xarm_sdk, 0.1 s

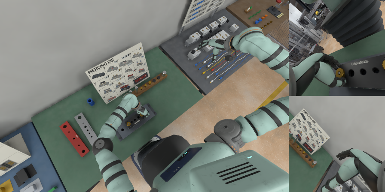R 377 -440 1303, 0 0 -100, 100 0 0, 81, tips 13 -10 103, 20 89 104, 5 90 105. L 376 -58 930, 2 2 -100, 83 55 2, 33, tips 13 -17 105, 20 -62 105, 6 -63 106. Base. Camera 243 118 1844, 24 -28 -93, -61 -79 8
right.set_servo_cartesian([376.8, -440.3, 1303.4, 180.0, -0.1, 90.0])
right.set_gripper_position(850)
right.move_thumb(12.6, -10.4, 103.3)
right.move_index(19.9, 88.9, 104.3)
right.move_middle(5.3, 89.6, 105.3)
left.set_servo_cartesian([375.8, -57.8, 930.4, 178.7, -0.3, 123.4])
left.set_gripper_position(348)
left.move_thumb(12.6, -16.5, 104.6)
left.move_index(20.4, -61.6, 105.2)
left.move_middle(5.6, -62.6, 105.7)
base.move(0.0, 0.0, 0.0)

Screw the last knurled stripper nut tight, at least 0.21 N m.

right.set_servo_cartesian([376.5, -440.6, 1303.3, 180.0, 0.0, 90.0])
right.move_thumb(12.6, -10.3, 103.3)
right.move_index(20.0, 88.9, 104.3)
right.move_middle(5.4, 89.6, 105.3)
left.set_servo_cartesian([375.1, -57.6, 929.9, 179.6, 0.3, 147.9])
left.move_thumb(13.2, -16.2, 104.6)
left.move_index(20.4, -61.6, 105.1)
left.move_middle(5.6, -62.7, 105.7)
base.move(-0.1, 0.0, 0.0)
